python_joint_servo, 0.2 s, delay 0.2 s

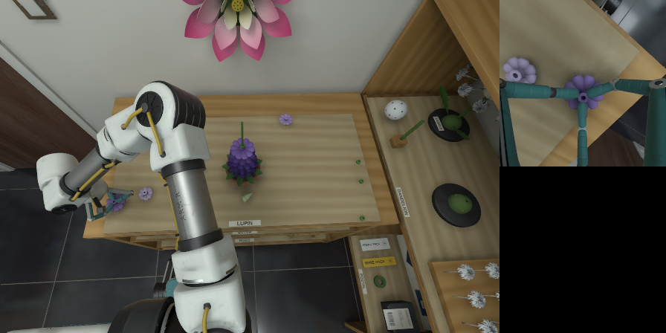R joints 117 -7 -116 111 99 -58 16, 407 193 765, 0 0 -100, -10 100 0, 13, tips 0 -13 166, 12 7 167, -11 6 167. Torso joints 245. Base. Camera 169 -247 1587, 40 -4 -91, -5 -100 2
arm.servo_j([2.039, -0.123, -2.019, 1.944, 1.733, -1.008, 0.275])
arm.gripper.move(0.013)
arm.move_thumb(0.000, -0.013, 0.166)
arm.move_index(0.012, 0.007, 0.167)
arm.move_middle(-0.011, 0.006, 0.167)
torso.move(0.245)
base.move(0.000, 0.000, 0.000)

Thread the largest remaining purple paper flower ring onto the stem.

arm.servo_j([2.165, 0.031, -1.902, 2.045, 1.868, -1.104, 0.197])
arm.gripper.move(0.009)
arm.move_thumb(0.000, -0.012, 0.166)
arm.move_index(0.009, 0.005, 0.165)
arm.move_middle(-0.009, 0.006, 0.166)
torso.move(0.243)
